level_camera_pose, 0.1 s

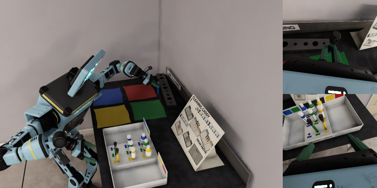R -291 1063 1085, 76 64 13, 17 0 -99, 110. L 110 1022 1770, 81 57 -11, -14 2 -99, 13. Base. Camera 1216, -1 53 85, 100 2 0
R427766521576564513517500401110 L528756692581557489486502401013 B500500500

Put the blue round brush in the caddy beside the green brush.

L525754680580557482477501403008
